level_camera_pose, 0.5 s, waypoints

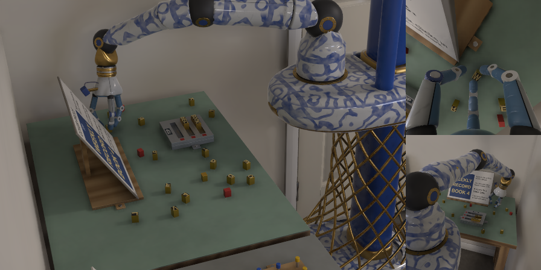R -333 958 1766, -4 96 -27, -38 23 90, 30, tips 0 -23 146, 20 11 147, -19 11 147. Base. Camera 990, -2 50 87, 100 5 0
R417740692496596473462523590030t500500500i500500500m500500500 B500500500

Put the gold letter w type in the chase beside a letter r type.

R417741691496597474463522590000t500513497i485491494m515491494
